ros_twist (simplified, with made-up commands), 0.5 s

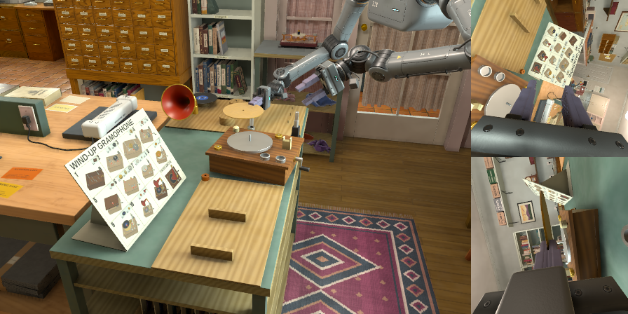R 536 -189 143, 73 68 0, 0 0 -100, 2. L 506 256 344, 88 2 -47, 47 -7 88, 43. Base. Camera 1021 1378 798, -22 -85 -49, -97 26 -1

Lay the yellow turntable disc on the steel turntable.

right_twist: {linear: {x: 0.048, y: 0.211, z: 0.017}, angular: {x: 0.00, y: 0.00, z: 0.27}}
right_gripper: {position: 0.000}
left_twist: {linear: {x: 0.000, y: 0.000, z: 0.000}, angular: {x: 0.00, y: 0.00, z: 0.00}}
left_gripper: {position: 0.043}
cmd_vel: {linear: {x: 0.000, y: 0.000}, angular: {z: 0.000}}
